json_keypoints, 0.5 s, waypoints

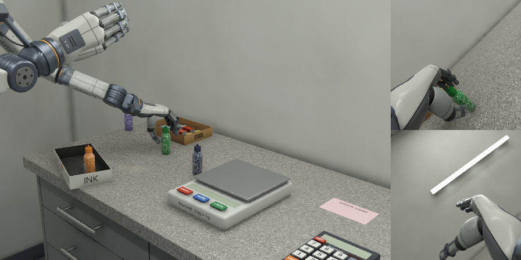R 398 -54 485, 9 99 7, 90 -11 42, 96, tips 15 -12 123, 21 106 124, 4 106 125, -13 107 122, -28 104 102. L 516 426 65, 30 15 -94, -83 -44 -34, 50, tips 15 -15 124, 21 -79 125, 4 -80 125, -12 -79 122, -27 -81 109. Camera 604 -1064 595, 0 95 -32, 100 0 1
{"right": {"points": [387.1, -172.9, 476.4, 346.0, -47.2, 460.7, 450.5, -60.4, 509.1], "thumb": [14.9, -12.0, 123.1], "index": [21.1, 105.6, 124.2], "middle": [3.9, 106.3, 125.3], "ring": [-12.5, 106.7, 121.6], "little": [-28.1, 104.3, 102.2]}, "left": {"points": [480.2, 407.1, 178.0, 487.0, 410.0, 53.3, 545.0, 441.0, 76.7], "thumb": [15.3, -14.6, 124.3], "index": [21.3, -79.2, 125.4], "middle": [3.7, -79.8, 125.0], "ring": [-12.5, -79.0, 121.9], "little": [-27.5, -80.8, 109.3]}}

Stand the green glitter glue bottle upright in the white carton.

{"right": {"points": [387.5, -172.8, 476.2, 346.3, -47.0, 460.5, 450.8, -60.2, 509.0]}, "left": {"points": [480.1, 407.1, 164.9, 493.3, 413.5, 42.7, 539.0, 438.0, 61.3], "thumb": [15.4, -21.9, 124.3], "index": [21.3, -70.5, 125.4], "middle": [3.7, -71.5, 125.0], "ring": [-12.5, -68.5, 122.0], "little": [-27.5, -71.7, 109.3]}}
